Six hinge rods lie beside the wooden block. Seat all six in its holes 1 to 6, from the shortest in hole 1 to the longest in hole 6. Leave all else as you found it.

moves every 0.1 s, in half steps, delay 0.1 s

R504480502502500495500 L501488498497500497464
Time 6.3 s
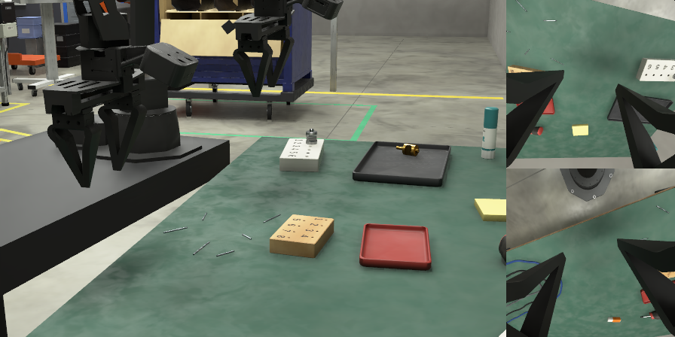C515 R458556444499600499541501591066 L503543519499600501542499591066

R504478502503492493500 L501490498497508497500
R503476499503480488500 L499492497496518494500
R512476497503462479500 L496494494496536489500
R529472493504448471500 L496496489493552486500
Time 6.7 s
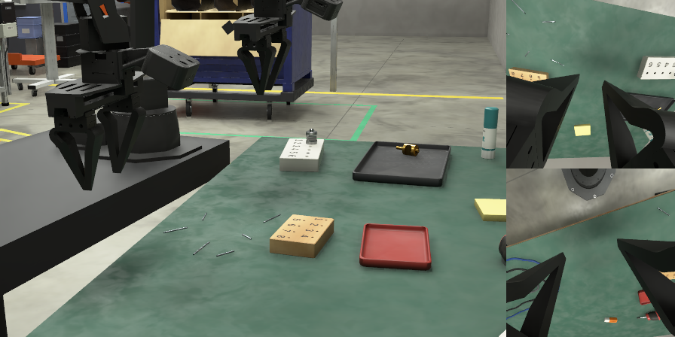C515 R458557443501600499533501595066 L503544519500600501549499587030

R553472493506436466500 L496494485492566483500
R574478491505430463500 L495492481491572481500
R593484486505430463500 L497496477494574480500
R605490480505432463500 L497502472495576481500
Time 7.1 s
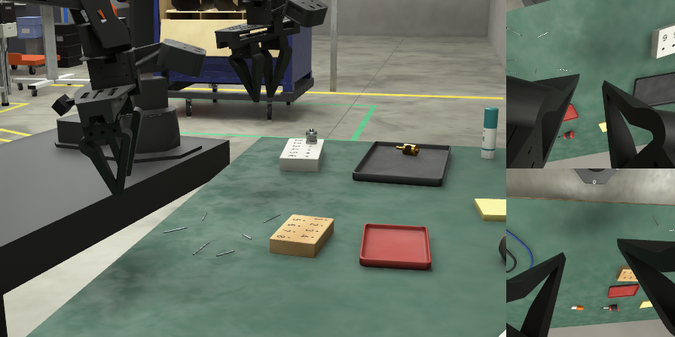C515 R469557442518598505488497599066 L502546516508600498581495558030

R610498483506432466500 L496510470498578480500
R613500486506432466500 L497514468500578480500
R610496489506432466500 L496518465502576481500
R602492490507430464500 L497518462504576482500
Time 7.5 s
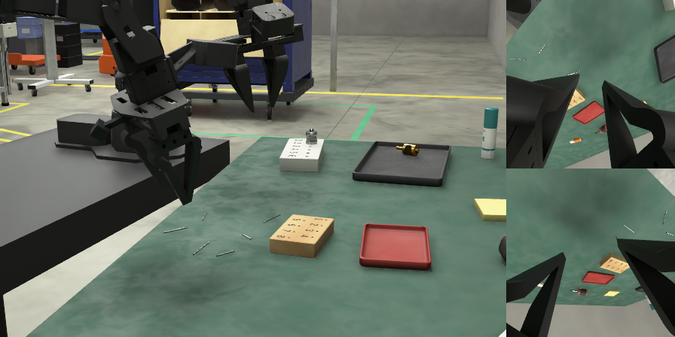C515 R485560439529594516449501586066 L502550511516599493597486518030

R588488493508434466500 L498522460505576483500
R570484494508438466500 L496522459505578483500
R550478496508450471500 L496522459506578481500
R532468501507460475500 L497522457506576481500
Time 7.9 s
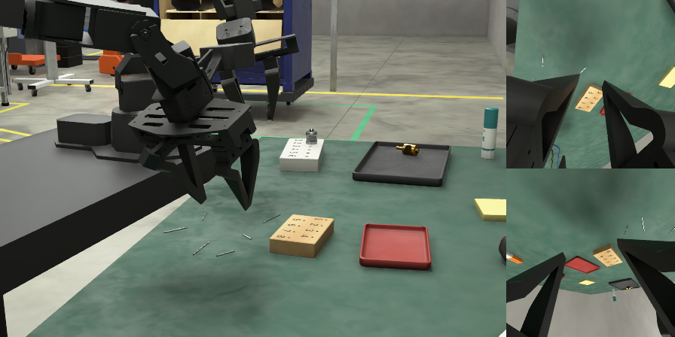C515 R494562437535590528425509565066 L501553506520597490595478479030

R518466504506474481500 L495524456507576479500
L496524455507576479500
L496522455507576479500
L496522455507576479500
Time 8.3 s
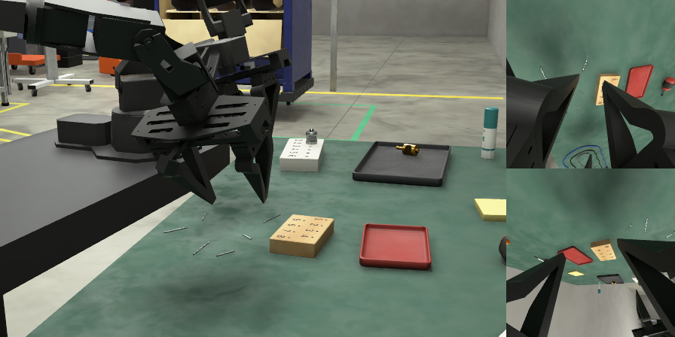C515 R496560437537587533418513556066 L500558499525596485574471440030

L496522455508574477500
L494522454508576477500
L492522453510576476500
L491522455510576476500
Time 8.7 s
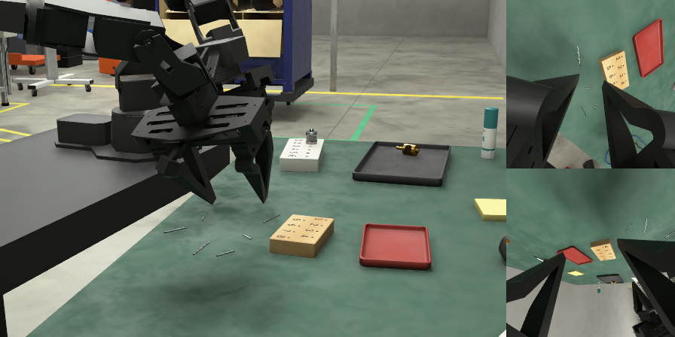C515 R496560438536587534418513556066 L499562492528594479539469413030

L491522455510574476500
L493520456509574475500
L493520456509574474500
L492518457508574471500
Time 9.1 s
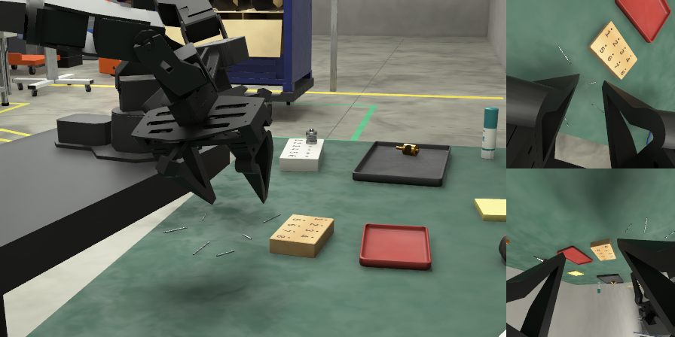C515 R496560438536587534418513556066 L498567486530591473495473404030

L493518462510574472500
L491518466510574472500
L493516471511572470500
L494516473511572470500
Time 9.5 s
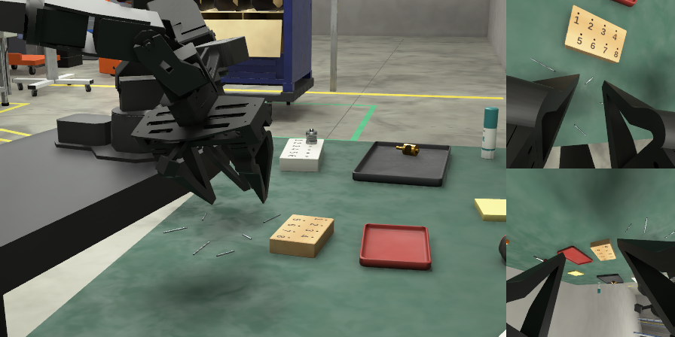C515 R496561438536587534418513556066 L497571481531589466453484413030

L494512478511570470500
L496510483509568469500
L499510487508558473500
L500512491506548476500
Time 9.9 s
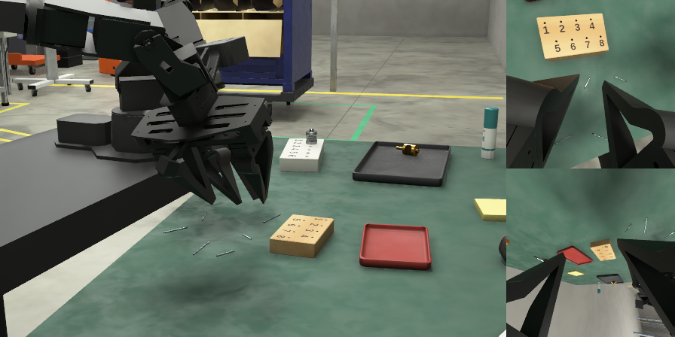C515 R496561437536587534418513556066 L496574479532586460422500437030

L501518494505532485500
L501524498
L503524499
L504518502
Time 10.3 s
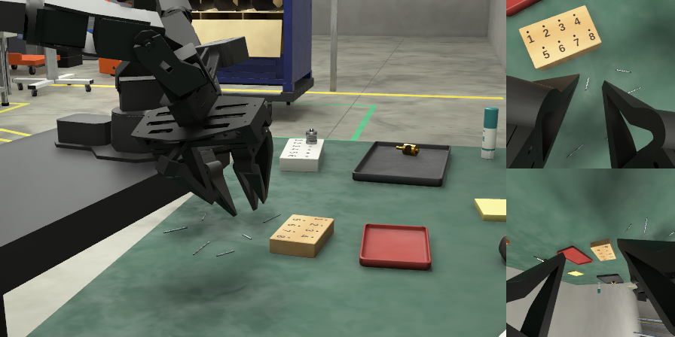C515 R496561437536587534418513556066 L496578478531585458414506449030

L504510500
hold
hold
hold
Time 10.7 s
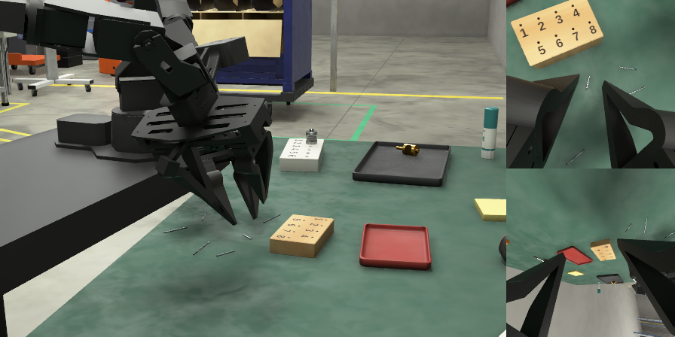C515 R496561437536587533418513556066 L496580479531585458414506449030

hold
L504504502495500502486
L505514504491500505500
L507520505489500506500
L507518505489498506500
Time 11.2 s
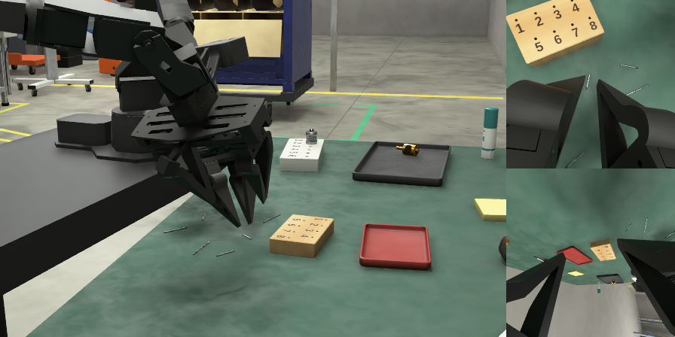C515 R496561437536587533418513556066 L496583479529584455414503449016

L505512502491498505500
L502508501
L503508499
L501508498
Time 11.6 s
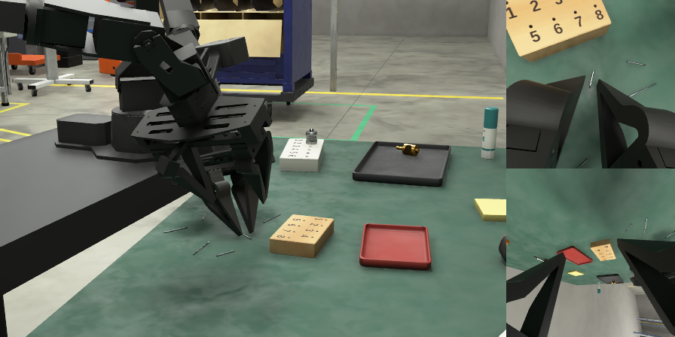C515 R496561437536587533418513556066 L496585480528584453414500449016

hold
hold
L501508498
L501510498
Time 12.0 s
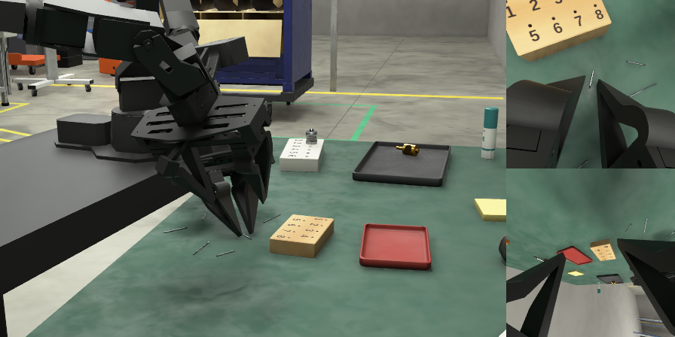C515 R496561437536587533418513556066 L496585480528584453414500449016

hold
L502510501500500500484
hold
L504510502
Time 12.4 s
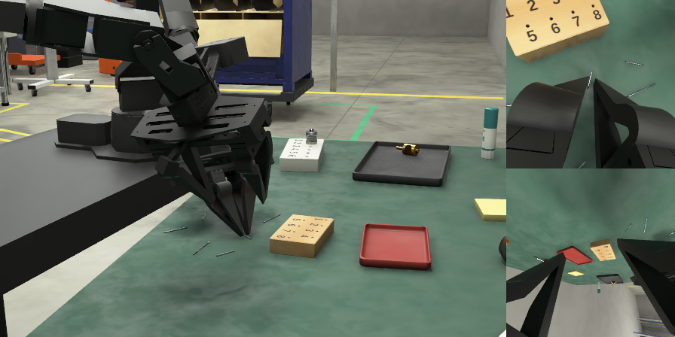C515 R496561437536587533418513556066 L496585479528583452414500449001

hold
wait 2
L512470499498500499500
L521434492496498500500
L534410487490488507500
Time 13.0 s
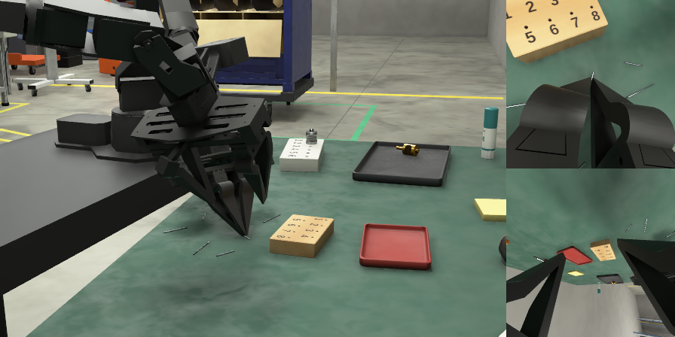C515 R496561437536587533418513556066 L496585479528583452413500450001

L545394478481474518500
L545412478477460532500
L541442485477452542500
L537458490478448551500
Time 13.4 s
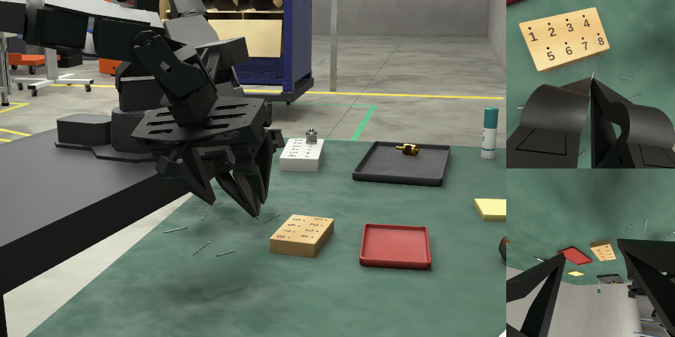C515 R496561437536587533418513556066 L501576478524585453421488439001

L536466492477446553500
L536470492479446554500
L537470490479444554500
L537468490479444554500
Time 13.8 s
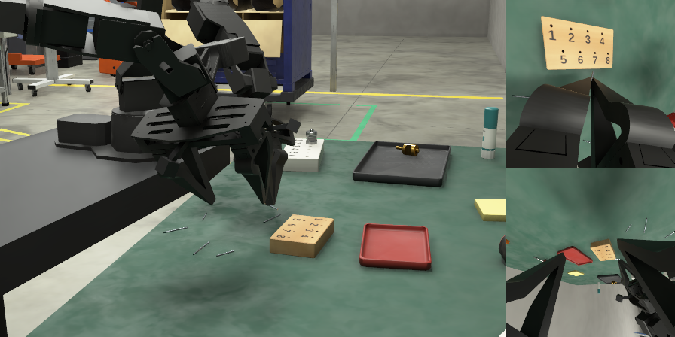C515 R496561437536587533418513556066 L506573478513586450450462422001

L537466490478446551500
L539466491478446551500
L540466493478446551500
L540466493478446551500
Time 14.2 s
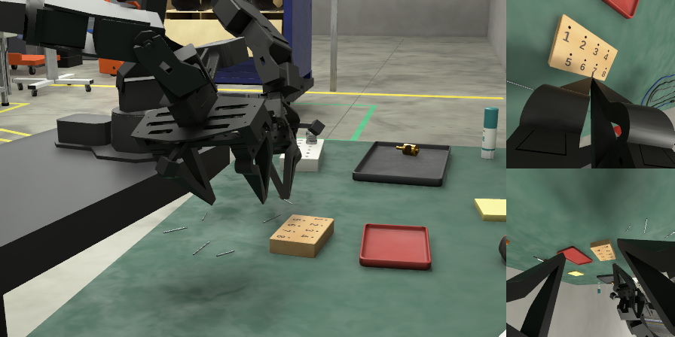C515 R496561437536587533418513556066 L511570478504583445488445417001

L540468493478446551500
L538468493478446551500
L536470492478446551500
L534474493478446551500
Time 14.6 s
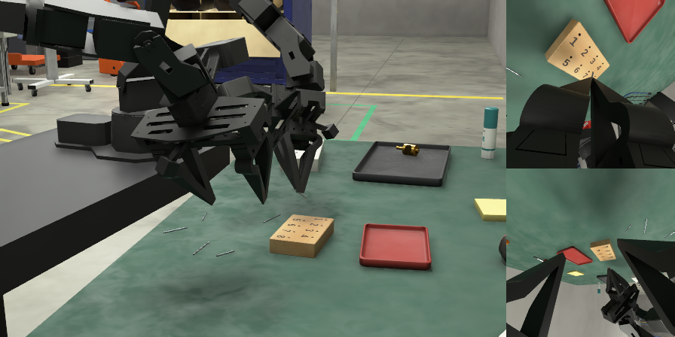C515 R496561437536587533418513556066 L517567478498577436534441427001

L531480494479446552500
L528484495479446552500
L527488499479446552500
L524490500479446552500
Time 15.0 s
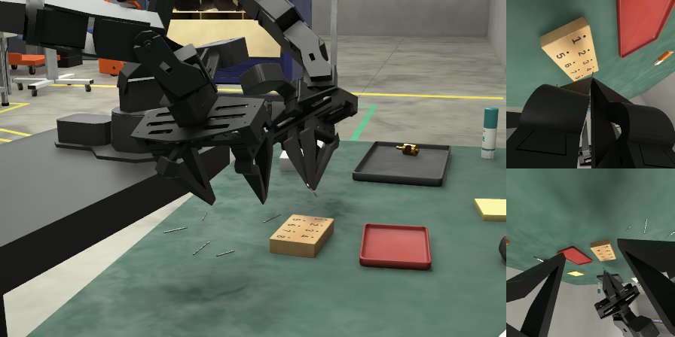C515 R496561437536587533418513556066 L521566478497571429566448445001

L523492501479446552500
L523494501479444552500
L522494501479444552500
L517496501480446550500
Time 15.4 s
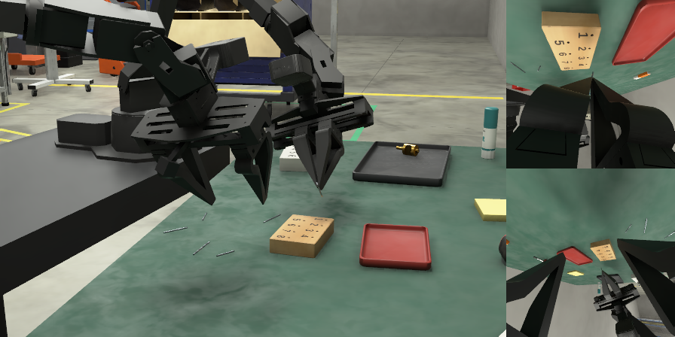C515 R496561437536587533418513556066 L524566478499563422591468473001

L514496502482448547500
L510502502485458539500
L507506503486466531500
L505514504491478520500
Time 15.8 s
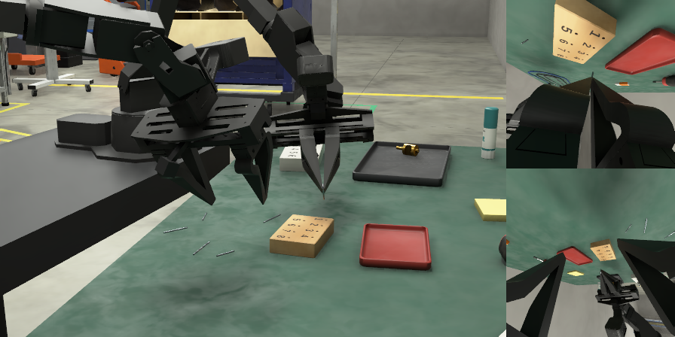C515 R496561437536587533418513556066 L525568478505556417600493501001

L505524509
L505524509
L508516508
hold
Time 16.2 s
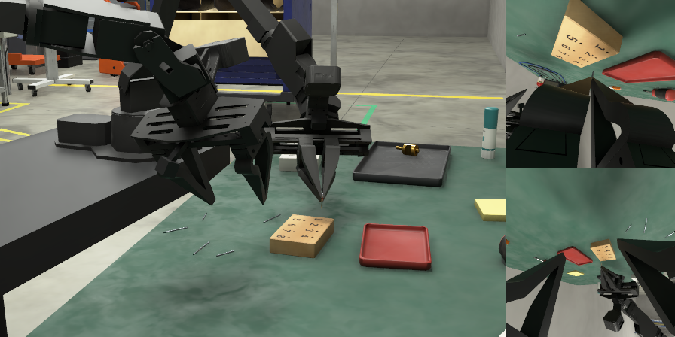C515 R496561437536587533418513556066 L525572479506555417600498506001

hold
hold
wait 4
L507498505
L509504510
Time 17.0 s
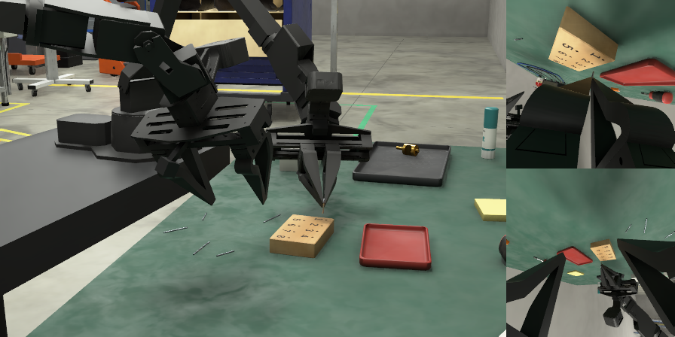C515 R496561437536587533418513556066 L525573480507555417600498507001

L511506514
L511506514
L509502510
hold
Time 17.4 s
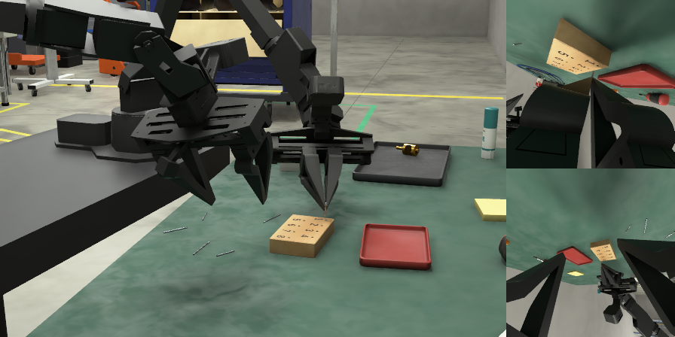C515 R496561437536587533418513556066 L527575482507555417600498507001

hold
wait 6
L502494501
hold
L504496500
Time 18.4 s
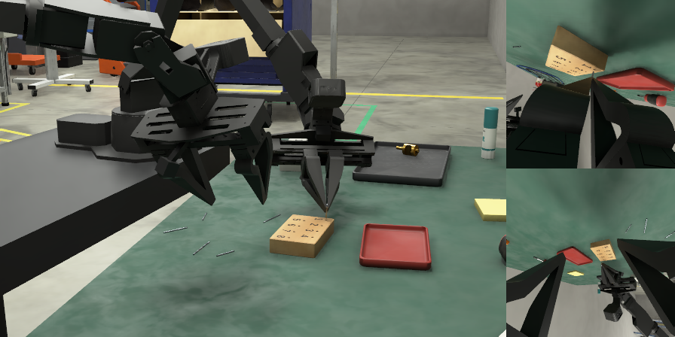C515 R496561437536587533418513556066 L527576482507555417600498507001

L504496500
L503496499
L503496497
L503500497
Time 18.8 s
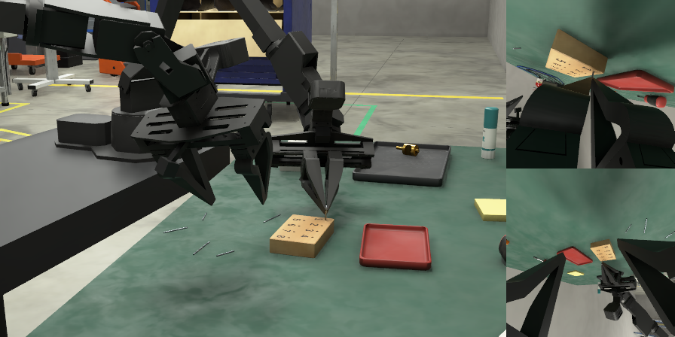C515 R496561437536587533418513556066 L527576482507555417600498507001

L503502499
hold
hold
hold
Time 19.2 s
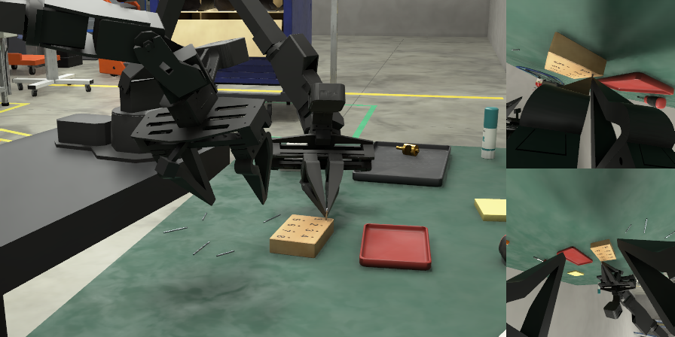C515 R496561437536587533418513556066 L527577482507555417600498507001

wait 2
L503498499
L503498499498500499514
hold
L503496499
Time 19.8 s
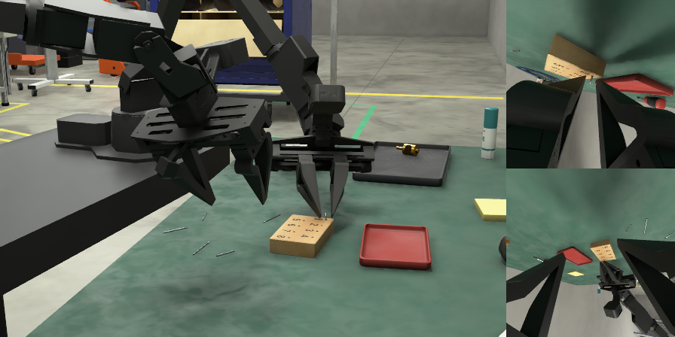C515 R496561437536587533418513556066 L527578482507555417600498507015

hold
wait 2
L496468500499498502500
L488444501499496506500
L482428496500488520500
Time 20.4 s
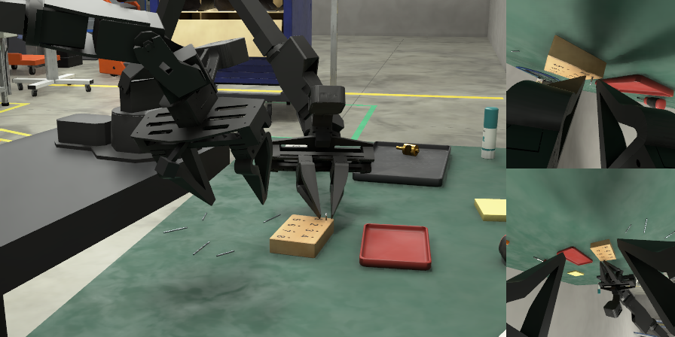C515 R496561437536587533418513556066 L526578483506556417600501508015

L477418488499482532515
L472428479502474545500
L469442476504472550500
L466448472508470552500
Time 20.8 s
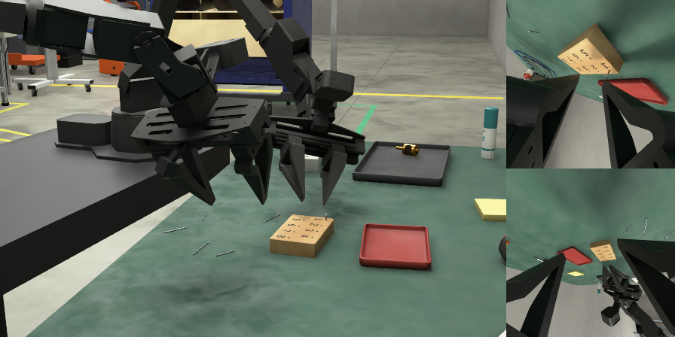C515 R496561437536587533418513556066 L520572482501561421591531526030

L463452471510472552500
L458452471512470553500
L452454470513472554500
L450460469518470554500
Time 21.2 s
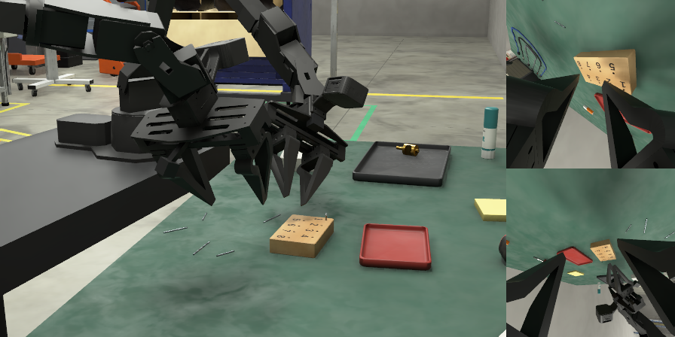C515 R496561437536587533418513556066 L513571479493569428568557547030

L448470469522470553500
L450478469525470552500
L450488469528470551500
L451498472530468552500
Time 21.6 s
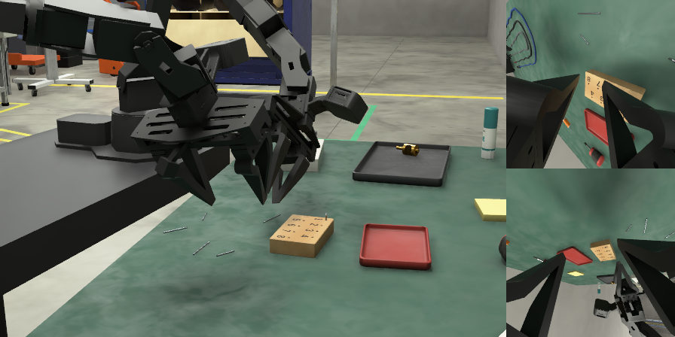C515 R496561437536587533418513556066 L504570475482576437535564568030

L453498473530466550500
L456496472531464549500
L458494471531462549500
L463494471532460547500
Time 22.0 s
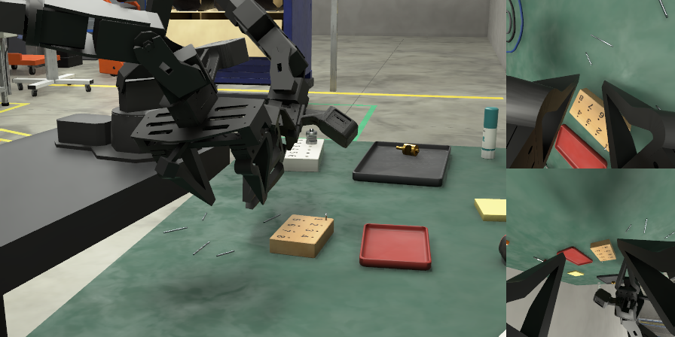C515 R496561437536587533418513556066 L498572472473580446503556582030

L466496472533460545500
L471496472534460543500
L474498474534458541500
L482498477535458539500
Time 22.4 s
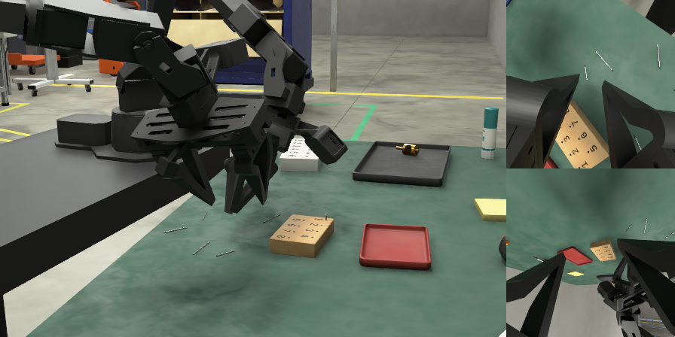C515 R496561437536587533418513556066 L492574468463582457465531588030

L488496477533458534500
L495494481527464529500
L501494483519472521500
L505500485510484511500
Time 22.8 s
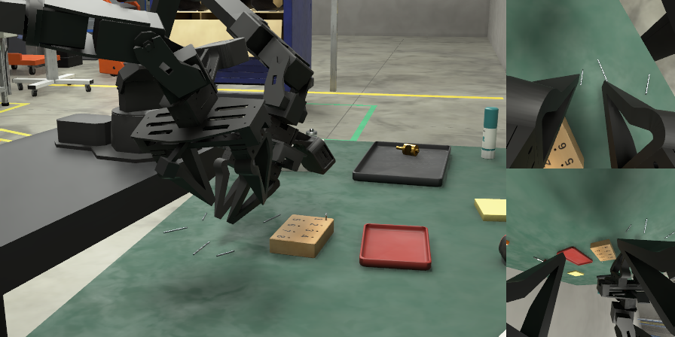C515 R496561437536587533418512556066 L491575467457582463444508582030

L507508484
L507508484
L506504485
hold
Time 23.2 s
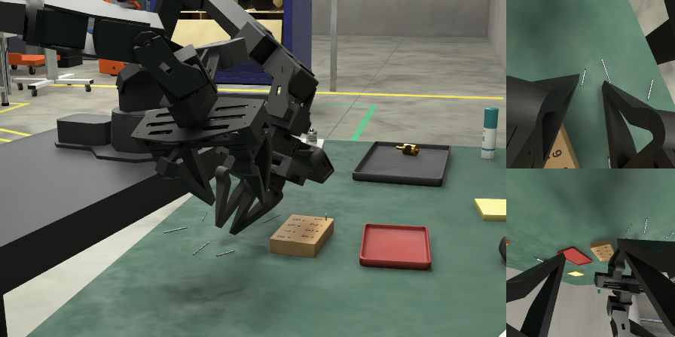C515 R496561437536587533418512556066 L491578466457583464442505581030

hold
hold
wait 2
L503494484495500498487
L505502478
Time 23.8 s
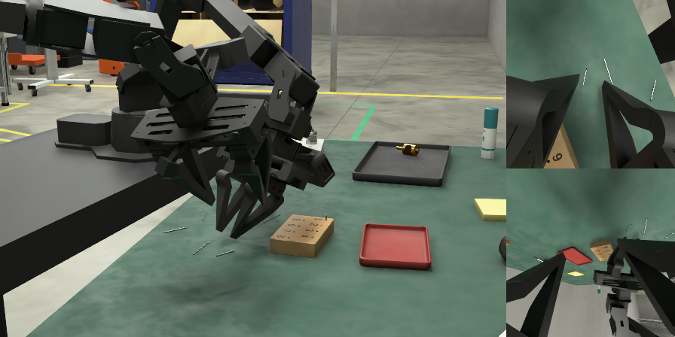C515 R496561437536587533418512556066 L491579466457583464442505581029

L504506476
L504504476
L504500480
L503498484
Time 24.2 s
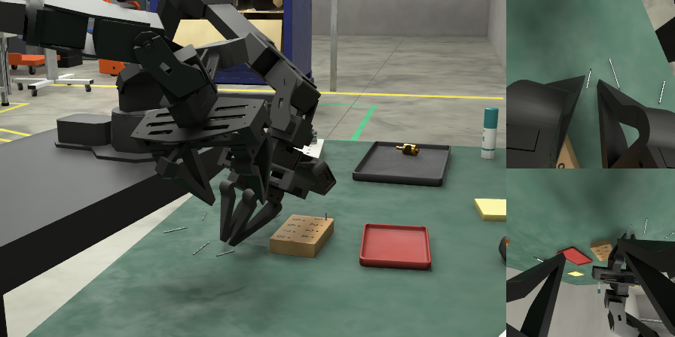C515 R496561437536587533418512556066 L492582464457583464442505581017

L504496486
L504496486
hold
hold
